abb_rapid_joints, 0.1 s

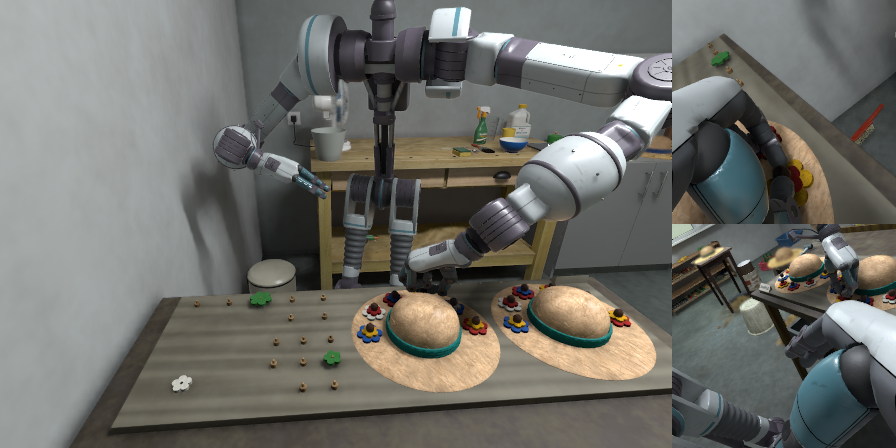R joints -9 48 3 136 103 -85 -5, 222 -175 202, -69 37 -62, 51 86 -4, 119, tips 21 -14 152, 30 130 154, 6 130 155. L joints 85 64 -111 111 111 -34 -56, 462 214 39, -13 -6 -99, -15 99 -4, 3, tips 24 -41 133, 27 -72 135, 9 -56 79. Torso joints 550. Base. Camera 1189 247 541, -86 -30 -41, -32 95 -1
T_ROB_R: MoveAbsJ [-9.3,48.3,2.8,135.6,103.2,-84.5,-4.5], vmax, fine, tool0;
T_ROB_R: g_MoveTo 119.0;
T_ROB_R: Set_thumb [21.3,-13.6,151.9];
T_ROB_R: Set_index [29.9,129.6,153.6];
T_ROB_R: Set_middle [5.8,130.3,154.5];
T_ROB_L: MoveAbsJ [85.3,64.2,-111.4,111.0,111.3,-34.2,-55.7], vmax, fine, tool0;
T_ROB_L: g_MoveTo 3.0;
T_ROB_L: Set_thumb [24.3,-40.5,133.1];
T_ROB_L: Set_index [26.9,-71.6,135.4];
T_ROB_L: Set_middle [8.9,-56.2,78.5];
Set_torso [549.6];
Set_base [0.0,0.0,0.0];

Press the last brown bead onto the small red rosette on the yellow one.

T_ROB_R: Set_thumb [21.2,-13.5,151.9];
T_ROB_L: g_MoveTo 0.0;
T_ROB_L: Set_thumb [27.0,-46.6,131.1];
T_ROB_L: Set_index [28.0,-66.6,133.2];
T_ROB_L: Set_middle [8.9,-56.3,78.6];
